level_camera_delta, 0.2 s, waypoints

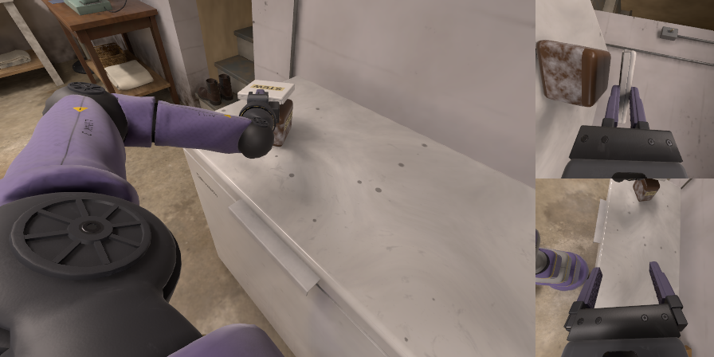R 220 115 64, -37 65 66, 54 -42 72, 68. L -17 286 501, 3 16 99, 0 -99 16, 14. Camera 432, 0 74 68, 100 0 0

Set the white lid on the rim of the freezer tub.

R500500500500500500500 L504503515499499500486
